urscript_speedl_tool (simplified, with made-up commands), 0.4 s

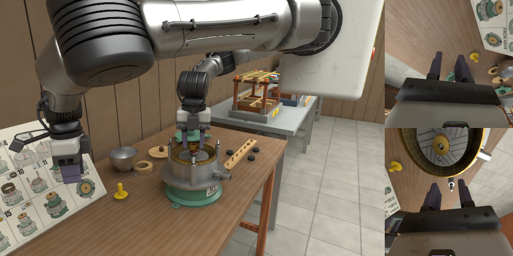R 5 295 698, -1 100 0, 100 1 -4, 38. L -287 316 545, 0 100 0, -24 0 97, 30. Base. Camera 505, 0 34 94, 100 -1 0

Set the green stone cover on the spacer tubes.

right: speedl(in_tool([0.237, -0.015, 0.000, 0.01, 0.00, 0.15]), a=5)
right: rq_move(51)
left: speedl(in_tool([0.000, 0.000, 0.000, 0.00, 0.00, 0.00]), a=5)
left: rq_move(175)
set_base([0.000, 0.000, 0.000])
